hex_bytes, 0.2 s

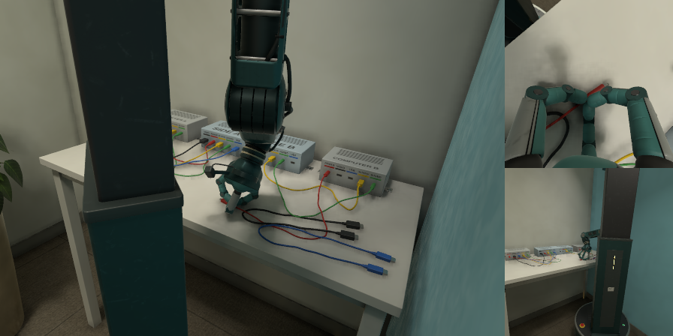R -35 453 721, -30 92 23, 16 -19 97, 3, tips 0 -12 134, 6 3 129, -10 6 133. Base. Camera 454, 2 43 90, 100 -5 0

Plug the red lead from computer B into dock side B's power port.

80F8027CE800800800FFD8008217FA7ED7F37F88237EE7F9800800800
